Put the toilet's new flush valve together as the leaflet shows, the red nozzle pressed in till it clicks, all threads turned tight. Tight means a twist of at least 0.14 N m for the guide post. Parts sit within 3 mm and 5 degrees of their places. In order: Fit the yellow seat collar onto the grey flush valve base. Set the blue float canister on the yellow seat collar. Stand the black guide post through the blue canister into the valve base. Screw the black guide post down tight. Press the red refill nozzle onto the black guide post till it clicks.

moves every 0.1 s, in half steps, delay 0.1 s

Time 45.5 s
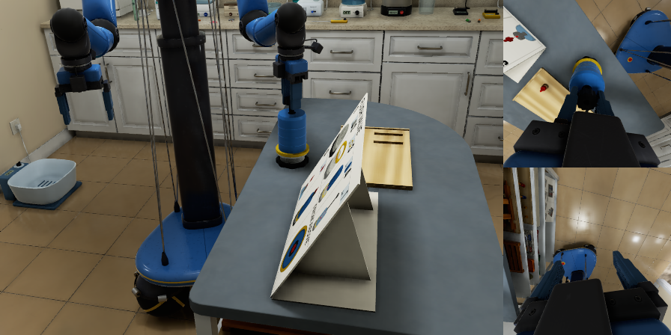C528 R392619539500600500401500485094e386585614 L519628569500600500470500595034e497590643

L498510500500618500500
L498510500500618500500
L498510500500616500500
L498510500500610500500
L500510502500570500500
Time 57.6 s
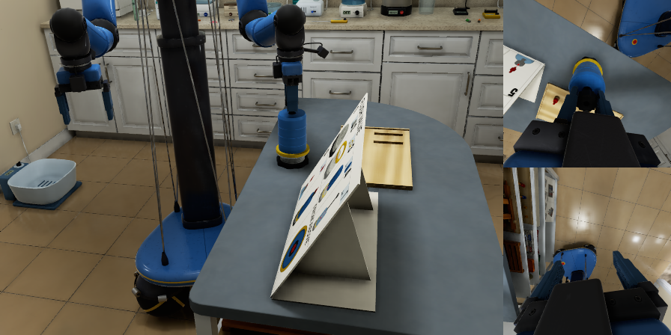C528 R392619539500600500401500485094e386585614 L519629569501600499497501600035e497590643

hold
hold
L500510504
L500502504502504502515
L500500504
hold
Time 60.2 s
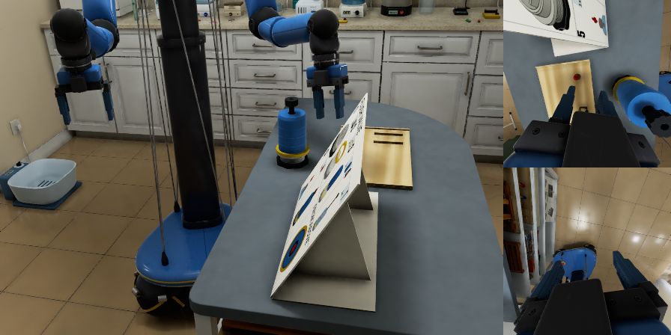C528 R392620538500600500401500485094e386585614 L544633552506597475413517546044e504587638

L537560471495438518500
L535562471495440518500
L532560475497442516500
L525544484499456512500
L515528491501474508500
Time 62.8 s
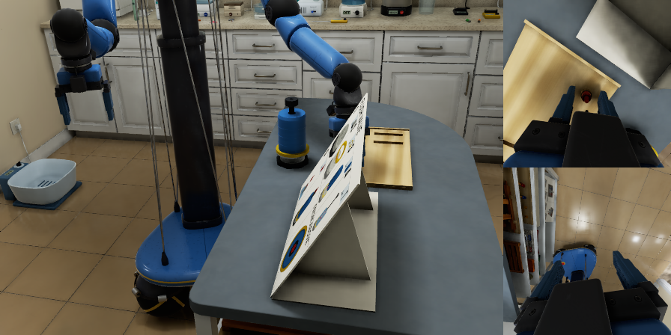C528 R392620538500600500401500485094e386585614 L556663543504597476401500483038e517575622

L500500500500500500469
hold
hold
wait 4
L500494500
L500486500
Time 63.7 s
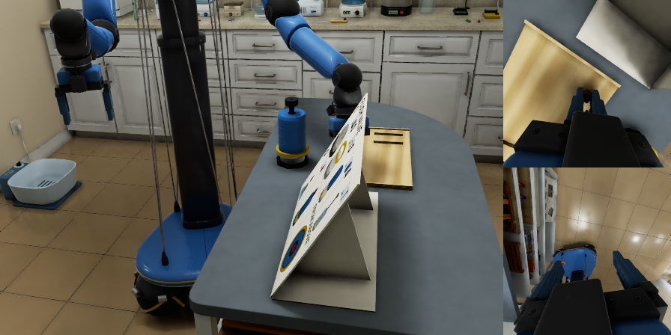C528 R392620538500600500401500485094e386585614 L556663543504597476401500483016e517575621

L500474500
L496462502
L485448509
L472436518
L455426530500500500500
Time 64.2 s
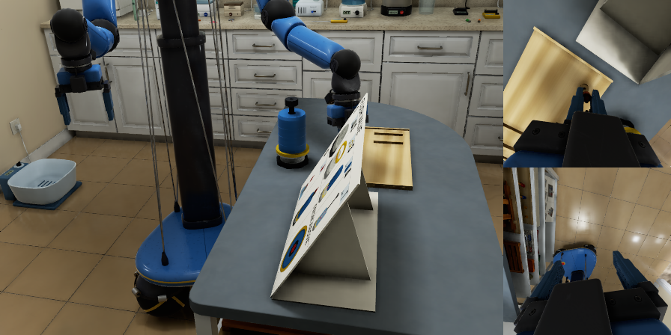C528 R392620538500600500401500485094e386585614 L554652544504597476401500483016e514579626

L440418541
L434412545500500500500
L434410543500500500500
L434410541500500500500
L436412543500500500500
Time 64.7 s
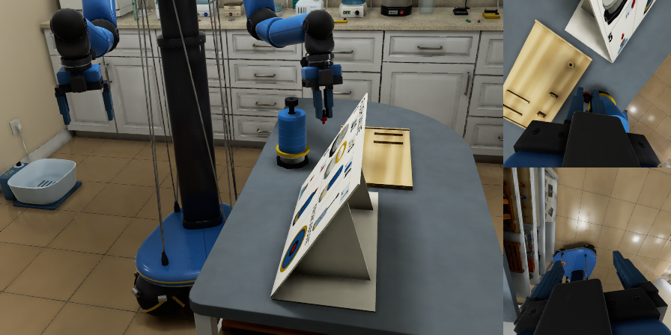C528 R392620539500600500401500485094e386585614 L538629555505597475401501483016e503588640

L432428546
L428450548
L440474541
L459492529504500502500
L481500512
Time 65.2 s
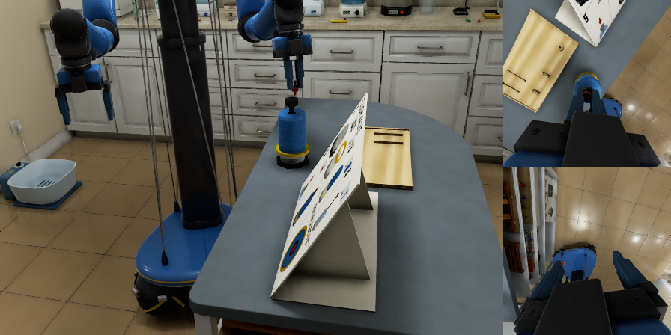C528 R392620539500600500401500485094e386585614 L521614567505597475401501483016e496592650

hold
hold
hold
hold
hold
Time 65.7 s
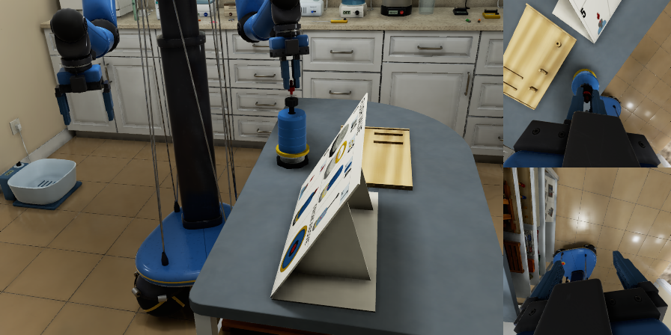C528 R392620538500600500401500485094e386585614 L519615567504597476401500483016e495592651

hold
hold
L500502500
L500506500
L500512500
L500518500
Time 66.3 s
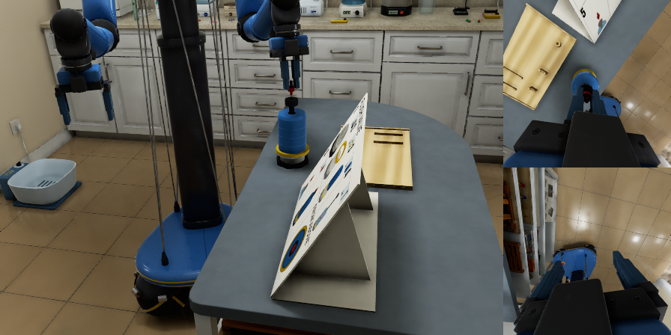C528 R392620538500600500401500485094e386585614 L519615568504597476401500483016e495592651

L500522502
L500524502
L500524502
L500528500
L500528500
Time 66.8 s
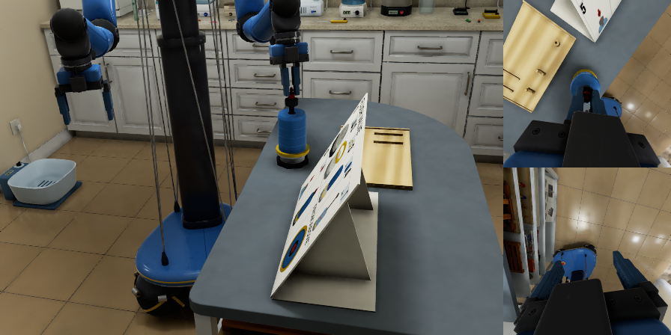C528 R392619539500600500401500485094e386585614 L519620568504597475401500483016e494592653

L500522500
L500522500
hold
hold
hold
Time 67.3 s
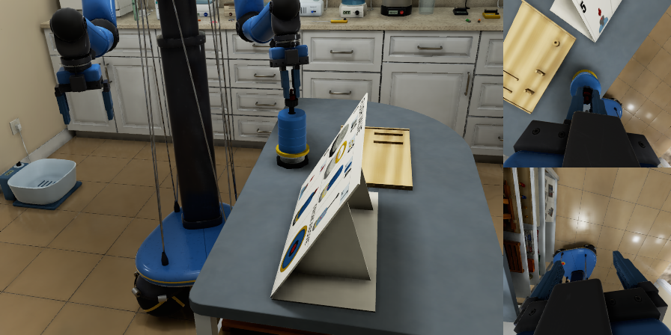C528 R392619539500600500401500485094e386585614 L519621568505597475401500483017e494592653

hold
L500514500
L500510500
L500504500
L500498500
L500494500
L500490500
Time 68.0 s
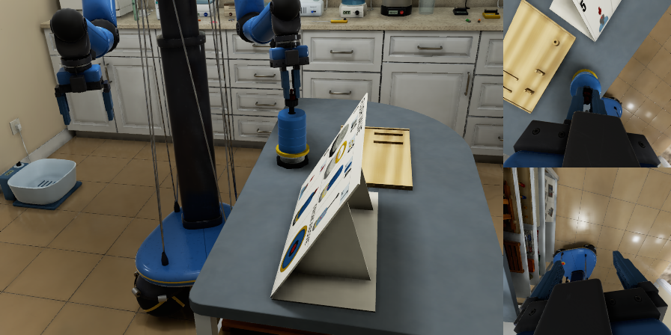C528 R392620538500600500401500485094e386585614 L519622568504597476401500483016e494592653

hold
hold
hold
hold
hold
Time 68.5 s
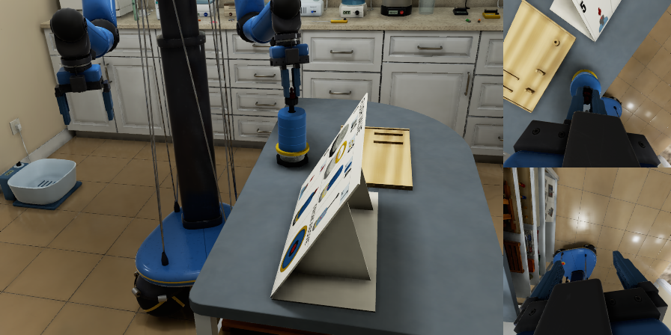C528 R392619538500600500401500485094e386585614 L519621567504597476401500483016e494592653

L500500502
L500502502
L498504502
hold
L500500500
hold
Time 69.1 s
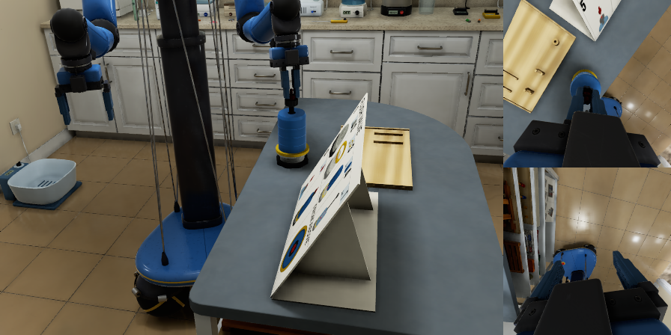C528 R392620538500600500401500485094e386585614 L519621568504597476401500483016e494592653

hold
hold
hold
L500500500500500500533
hold
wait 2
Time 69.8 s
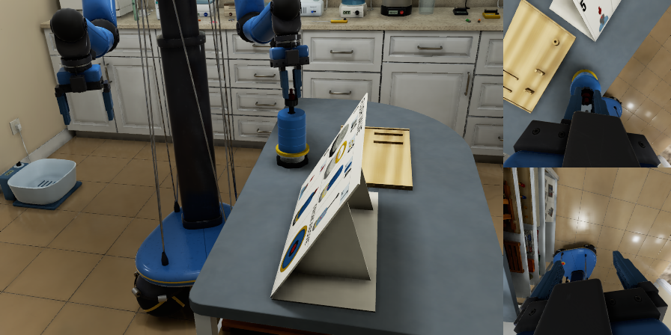C528 R392620539500600500401500485094e386585614 L519621568504597476401500483029e494592653

hold
hold
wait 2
L500490500
L500478502
L497464510
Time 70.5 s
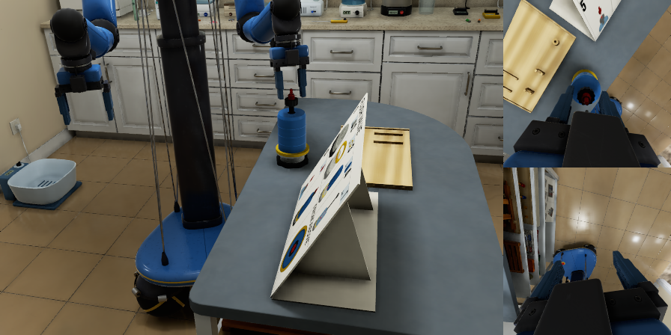C528 R392620539500600500401500485094e386585614 L519621567504597476401500483049e494592653

L492456521498500500540
L484464553496500498540
L475478586494500498540
L469490608492500497540
L469496612492500497540
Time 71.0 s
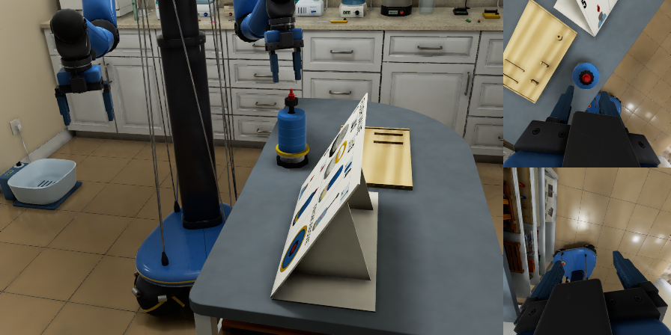C528 R392620538500600500401500485094e386585614 L516612578505596473401501483049e491594661

L475498588496500500533
L483500555498500500500
L492502523
hold
hold
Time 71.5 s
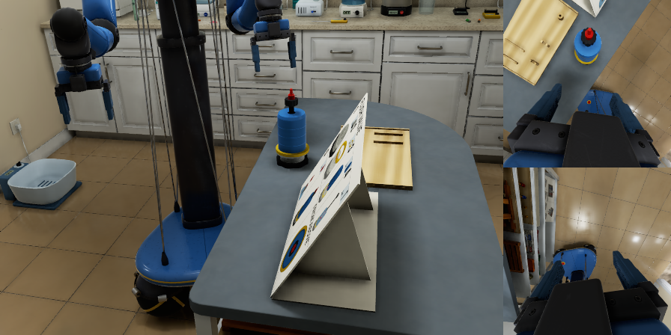C528 R392619539500600500401500485094e386585614 L510611599507595469401501483093e484593684

hold
hold
hold
hold
hold
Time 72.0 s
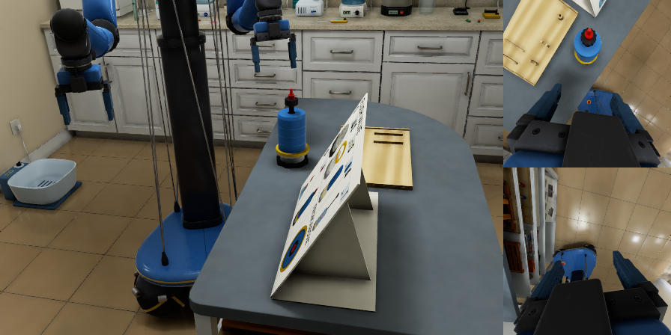C528 R392620539500600500401500485094e386585614 L510611598506595469401501483093e484593684

hold
hold
hold
hold
hold
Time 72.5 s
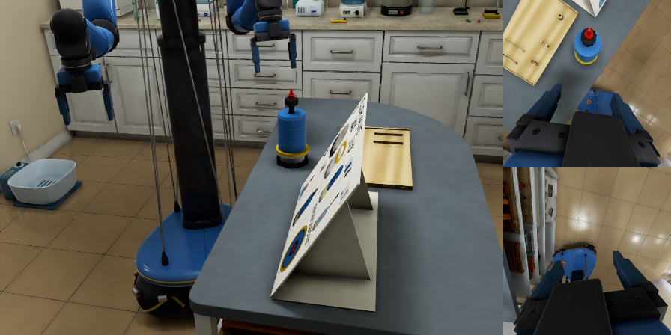C528 R392620538500600500401500485094e386585614 L510611598506595469401501483093e484593684

hold
hold
hold
hold
hold
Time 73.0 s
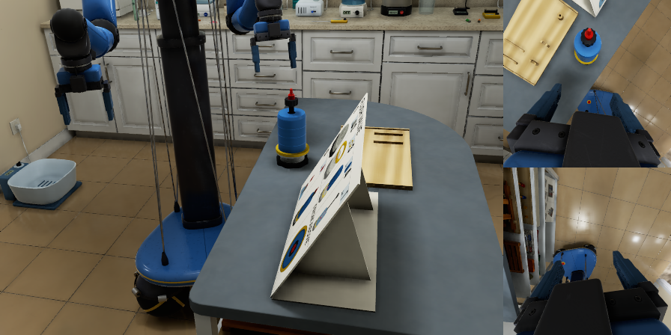C528 R392620538500600500401500485094e386585614 L510611598506595469401501483093e484593684

hold
hold
hold
hold
hold
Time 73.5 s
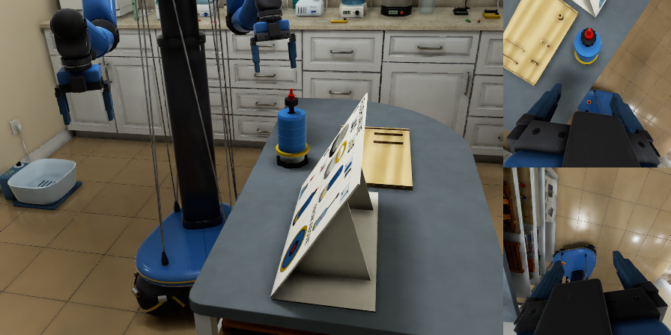C528 R392620538500600500401500485094e386585614 L510611598506595469401501483093e484593684

done
